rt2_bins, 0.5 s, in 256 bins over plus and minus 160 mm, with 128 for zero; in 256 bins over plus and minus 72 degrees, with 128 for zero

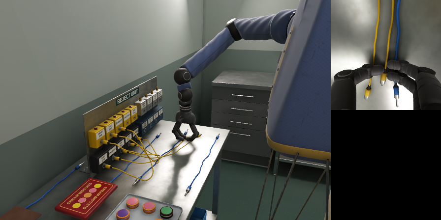R 597 -370 3, 0 -2 -100, 99 -14 0, 6, tips 0 -16 159, 15 12 159, -15 13 160. Base. Camera 150 938 689, 37 -86 -35, -92 -39 -2

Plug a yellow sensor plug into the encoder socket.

0 128 127 133 128 128 128 255 128 131 126 128 125 127 128 125 126 128 128 128
